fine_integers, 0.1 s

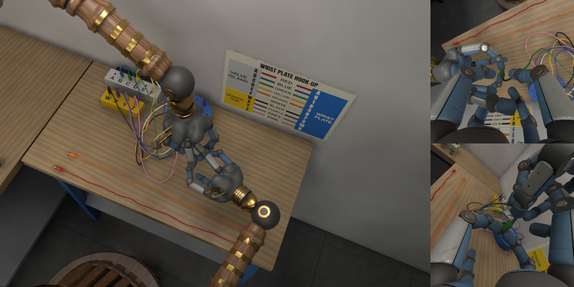R 594 -82 190, 12 98 -18, 99 -12 0, 7, tips 0 -14 162, 115 0 177, 0 12 161, -116 0 177. L 596 -78 252, -2 -18 -98, -61 78 -13, 44, tips 0 32 179, 32 0 179, 0 -31 179, -32 0 179. Base. Camera 214 -379 1243, 39 23 -89, 59 -81 5
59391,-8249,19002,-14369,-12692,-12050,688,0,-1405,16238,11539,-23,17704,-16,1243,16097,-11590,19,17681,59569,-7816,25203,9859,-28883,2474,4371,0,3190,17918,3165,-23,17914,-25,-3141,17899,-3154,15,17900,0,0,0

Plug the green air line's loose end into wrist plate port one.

59441,-8263,18966,-14382,-12700,-12040,0,0,-503,15539,11536,-22,17708,-47,39,15199,-11595,19,17677,59543,-8207,22920,9817,-28738,2674,3399,0,2590,17919,2565,-23,17914,-25,-2641,17899,-2654,15,17900,-11,-5,1
